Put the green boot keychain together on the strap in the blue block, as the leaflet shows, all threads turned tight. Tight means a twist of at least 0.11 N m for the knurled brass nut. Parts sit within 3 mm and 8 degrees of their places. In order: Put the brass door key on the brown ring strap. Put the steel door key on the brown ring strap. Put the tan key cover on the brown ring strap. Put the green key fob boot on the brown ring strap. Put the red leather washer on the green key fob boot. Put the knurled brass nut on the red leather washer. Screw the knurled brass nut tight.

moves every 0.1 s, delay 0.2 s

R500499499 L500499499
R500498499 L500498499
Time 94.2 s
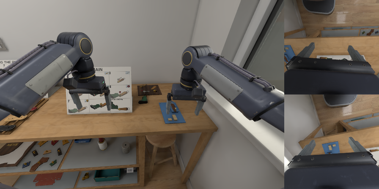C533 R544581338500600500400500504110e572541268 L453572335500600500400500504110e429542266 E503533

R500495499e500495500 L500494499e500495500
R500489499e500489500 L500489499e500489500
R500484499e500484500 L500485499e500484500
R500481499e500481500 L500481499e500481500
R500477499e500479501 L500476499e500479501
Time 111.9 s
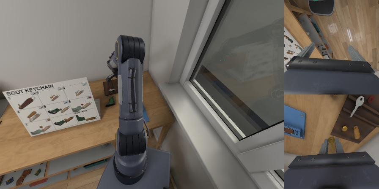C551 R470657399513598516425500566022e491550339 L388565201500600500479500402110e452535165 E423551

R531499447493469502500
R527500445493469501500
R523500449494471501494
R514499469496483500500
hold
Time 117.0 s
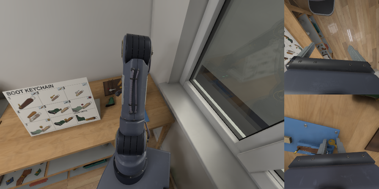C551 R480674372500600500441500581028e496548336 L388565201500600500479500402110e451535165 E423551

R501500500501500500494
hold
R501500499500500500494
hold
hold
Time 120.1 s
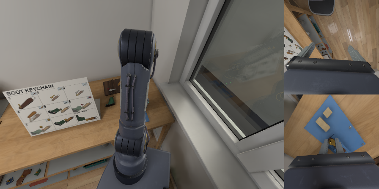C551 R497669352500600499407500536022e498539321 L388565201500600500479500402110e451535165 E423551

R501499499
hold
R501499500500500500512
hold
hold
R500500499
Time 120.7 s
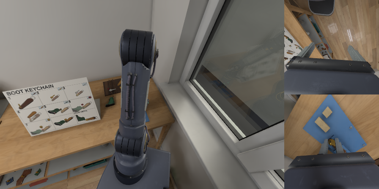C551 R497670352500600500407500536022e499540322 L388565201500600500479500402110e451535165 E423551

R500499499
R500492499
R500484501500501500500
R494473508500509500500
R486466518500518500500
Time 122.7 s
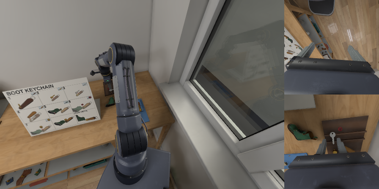C551 R436662400500600499470501595034e481561349 L388565201500600500479500402110e452535165 E423551

R500502499
hold
hold
R501503499
R500507499501499500500
R500509499
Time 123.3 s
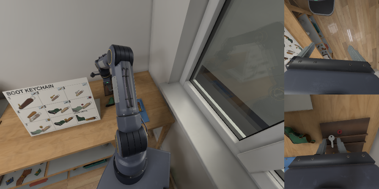C551 R435665400500600500470500595034e479564351 L388565201500600500479500402110e452535165 E423551

R500509499
R501508499
R501507499
hold
hold
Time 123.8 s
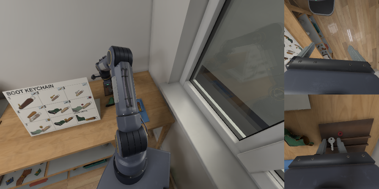C551 R435670400500600500469500595034e478566352 L388565201500600500479500402110e452535165 E423551

R501499499
hold
R501499499500500500494
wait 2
R501499499500500500494
hold
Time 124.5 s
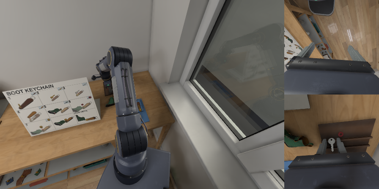C551 R435671400500600500469500595028e477567353 L388565201500600500479500402110e452535165 E423551

R500499499500500500494
hold
R501499499500500500494
R501499499
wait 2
R500493499
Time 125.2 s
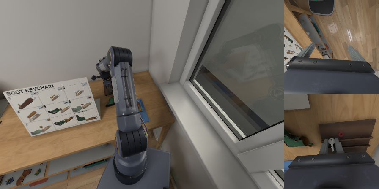C551 R435671400500600500469500595022e477567353 L388565201500600500479500402110e452535165 E423551

R501485499
R504471496e510485491
R511464491
R525470481500499500500
R538483470500495500500
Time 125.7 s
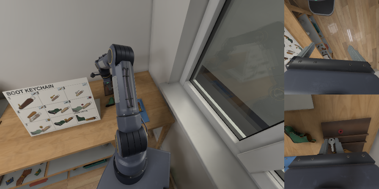C551 R436663399500600500469500595022e479564350 L388566201500600500479500402110e452535164 E423551

R544492465500483500500
R544497465499471500500
R543499466499465500500
R544499466500464500500
R544499465500464500500
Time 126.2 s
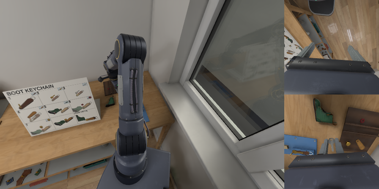C551 R457657384500600500442500581022e491548337 L388566201500600500479500402110e452535165 E423551

R543499466500464499500
R543499466500464499500
R544499466499464500500
R543500467499464500500
R539501470500466500500
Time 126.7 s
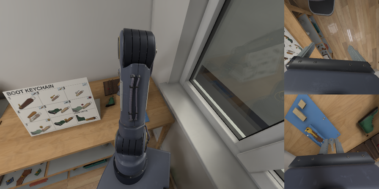C551 R481657365500600501403499526022e497538320 L388566201500600500479500402110e452535165 E423551

R530506477500471499500
R520511485500477499500
R510513493500486500500
R504512497500494500500
R501507499
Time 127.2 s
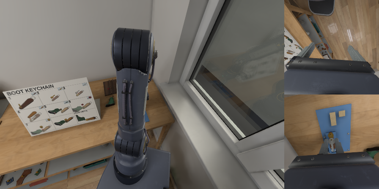C551 R497660353500600500404500474022e496535311 L388566201500600500479500402110e451535165 E423551

hold
hold
R500501499
R500503500
R501505500
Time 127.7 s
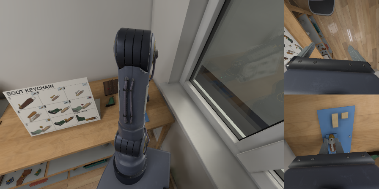C551 R497663353500600500404500471022e497536315 L388566201500600500479500402110e452535165 E423551

R501505500
R500508499
R500511499
R501511499
R501509499
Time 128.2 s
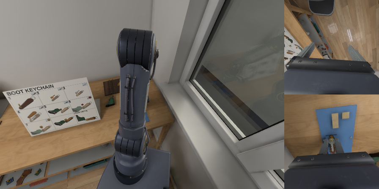C551 R497667353500600500404500471022e498538318 L388566201500600500479500402110e452535165 E423551

R500505499
hold
hold
R501499500
R501499500500500500513
hold
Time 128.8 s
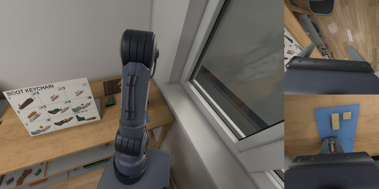C551 R497670353500600500404500471022e499540322 L388566201500600500479500402110e451535165 E423551

hold
hold
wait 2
R501498499
R501492499
R499484501
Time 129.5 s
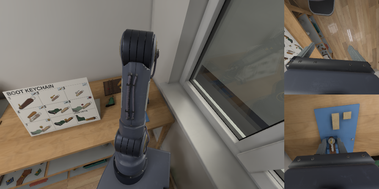C551 R497670353500600500404500471035e499540322 L388566201500600500479500402110e451535165 E423551

R492473511500505500500
R484468522500511500500
R475477536500513500500
R467492546499513500500
R463499552499513500500e506519538
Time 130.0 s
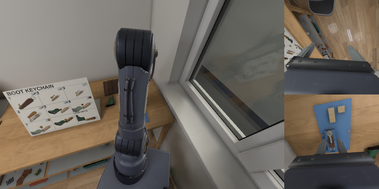C551 R494659358500600500402500479035e497536314 L388566201500600500479500402110e451535165 E423551

R463501551500513500500
R465500551501513500500
R463499551501512501500
R464499550501513501500
R463500551501513500500
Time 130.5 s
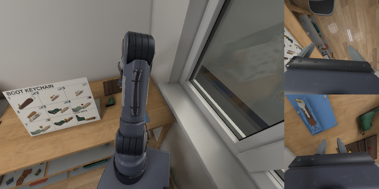C551 R474657385501600499400501504035e498546333 L388565201500600500479500402110e451535165 E423551

R464500551501513500500
R466502548501512500500
R474510536501511500500
R483517523501510501500
R492519513501507501500
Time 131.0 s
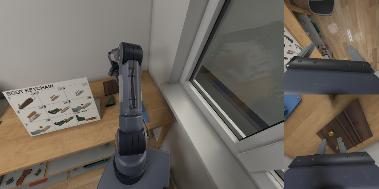C551 R454658412501600499404501527035e487563351 L388565201500600500479500402110e452535165 E423551

R498516505e499514508
R500509500
hold
hold
hold
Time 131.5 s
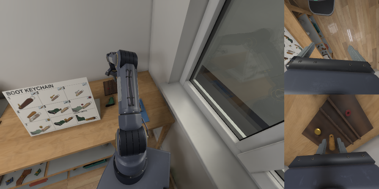C551 R449667419500600500407500537035e483573357 L388565201500600500479500402110e452535164 E423551

hold
R501504500500501500500
R501510500500502500500
R501512500
R501510500
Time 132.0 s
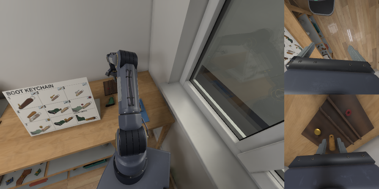C551 R449668420500600500407500538035e483574358 L388565201500600500479500402110e452535165 E423551

R501509499501500500500
R501508499
R501504499
hold
hold
